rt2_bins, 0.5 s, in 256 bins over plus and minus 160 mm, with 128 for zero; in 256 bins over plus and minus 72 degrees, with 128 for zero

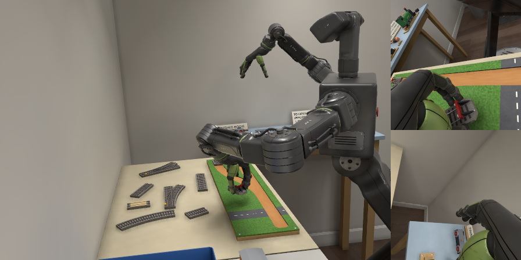R 450 -370 360, 0 0 -100, 100 0 0, 96, tips 15 -12 123, 21 106 124, 4 106 125, -13 107 122, -28 104 102. L 329 279 74, 0 0 -100, 41 91 0, 33, tips 15 -20 124, 24 -68 125, 7 -69 125, -10 -43 55, -22 -42 51. Base. Camera -38 1366 572, 41 -88 -25, -91 -41 -7

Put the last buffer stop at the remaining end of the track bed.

0 128 128 128 128 128 128 0 128 128 128 128 128 128 128 128 128 128 128 128 128 128 128 37 176 124 128 128 81 206 128 128 128 128 128 128 128 128 128 128 128 128 128 128 128 128 128 128
